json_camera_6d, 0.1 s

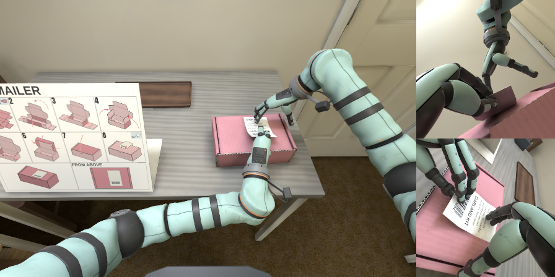R 201 -53 593, 14 64 76, -95 -12 28, 81, tips 13 -11 103, 18 89 104, 3 90 105. L 160 -7 553, 27 -38 88, 4 92 38, 0, tips 14 -35 104, 17 -43 105, 4 -45 105. Base. Head 0 43. Camera 1334, 0 -61 -79
{"right": {"position": [0.201, -0.053, 0.593], "rotation": [-0.271, 0.759, -0.591, -0.953, -0.124, 0.277], "gripper": 0.081, "thumb": [0.013, -0.011, 0.103], "index": [0.018, 0.089, 0.104], "middle": [0.003, 0.090, 0.105]}, "left": {"position": [0.160, -0.007, 0.553], "rotation": [0.961, 0.071, -0.267, 0.038, 0.923, 0.383], "gripper": 0.000, "thumb": [0.014, -0.035, 0.104], "index": [0.017, -0.043, 0.105], "middle": [0.004, -0.045, 0.105]}, "base": [0.000, 0.000, 0.000], "head": [-0.002, 0.753]}

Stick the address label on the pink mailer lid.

{"right": {"position": [0.201, -0.046, 0.600], "rotation": [-0.271, 0.759, -0.591, -0.953, -0.124, 0.277], "gripper": 0.080, "thumb": [0.013, -0.011, 0.104], "index": [0.018, 0.090, 0.104], "middle": [0.003, 0.090, 0.105]}, "left": {"position": [0.160, -0.007, 0.553], "rotation": [0.961, 0.071, -0.268, 0.038, 0.924, 0.381], "gripper": 0.000, "thumb": [0.016, -0.043, 0.101], "index": [0.017, -0.036, 0.102], "middle": [0.004, -0.043, 0.104]}, "base": [0.000, 0.000, 0.000], "head": [-0.003, 0.753]}
